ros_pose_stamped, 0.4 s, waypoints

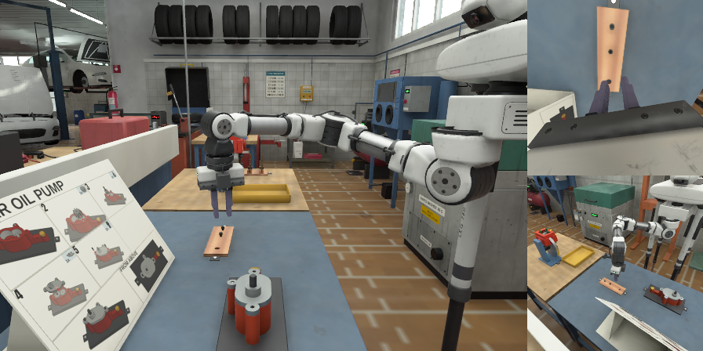R 777 -66 96, -1 -7 -100, -92 -39 4, 22. Base. Camera 605 741 383, 8 -97 -23, -100 -8 0
pose: {position: {x: 0.7773, y: -0.0660, z: 0.0962}, orientation: {x: 0.833, y: -0.553, z: 0.015, w: 0.034}}
gripper: {position: 0.0222}
base: {forward: 0.0000, left: 0.0000, turn_left: 0.000}

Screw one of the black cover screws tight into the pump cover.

pose: {position: {x: 0.7924, y: -0.1080, z: 0.0670}, orientation: {x: 0.881, y: -0.474, z: 0.003, w: 0.004}}
